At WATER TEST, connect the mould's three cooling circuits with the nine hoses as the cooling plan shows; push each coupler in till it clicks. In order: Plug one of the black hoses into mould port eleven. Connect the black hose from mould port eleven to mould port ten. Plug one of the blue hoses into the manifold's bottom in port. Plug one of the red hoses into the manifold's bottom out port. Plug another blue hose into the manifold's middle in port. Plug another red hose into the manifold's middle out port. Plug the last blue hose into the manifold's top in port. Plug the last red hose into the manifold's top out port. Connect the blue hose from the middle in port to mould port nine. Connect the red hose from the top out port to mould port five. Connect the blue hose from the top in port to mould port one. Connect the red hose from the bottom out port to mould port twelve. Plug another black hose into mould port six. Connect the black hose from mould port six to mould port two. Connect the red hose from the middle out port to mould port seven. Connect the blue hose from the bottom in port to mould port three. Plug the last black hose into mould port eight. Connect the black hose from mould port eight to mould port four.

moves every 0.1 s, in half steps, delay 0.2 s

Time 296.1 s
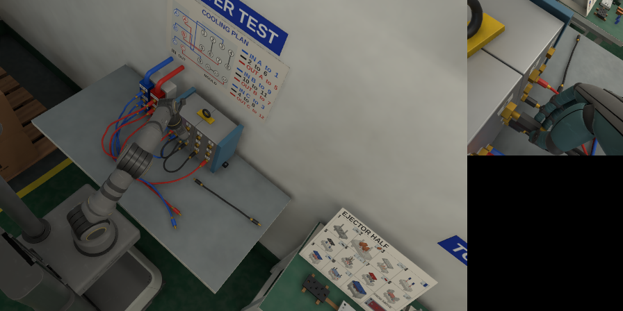C558 R506805453489589545567540437010t512527604i519550605m504549606e474729374

R508500509501494499500
R511500512503492497500
R510500513503492497500
R510500513
R511498517
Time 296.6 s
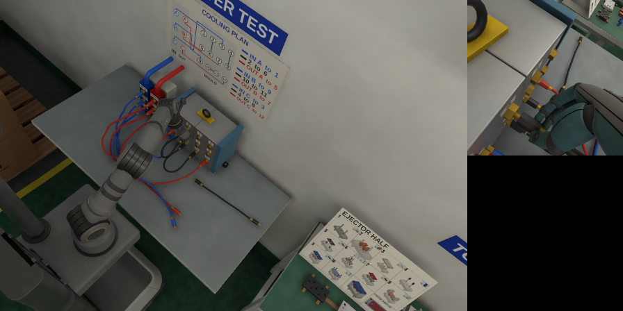C558 R507805454488589545569540439010t512527604i519550605m504549606e474730374

R511498520
R511498523
R508498520503498500500
R504498516
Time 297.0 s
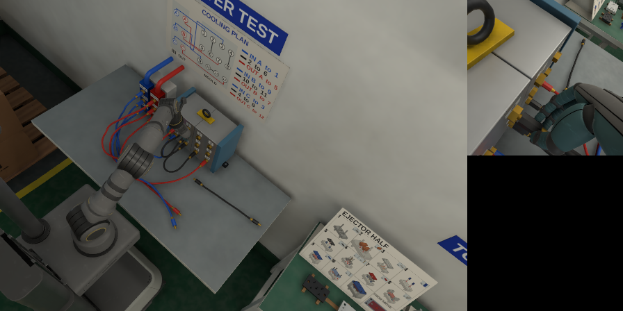C558 R508805455488589545570540440010t511527604i518551605m504549606e475731376

R498498504
R496500496
R496500493
hold
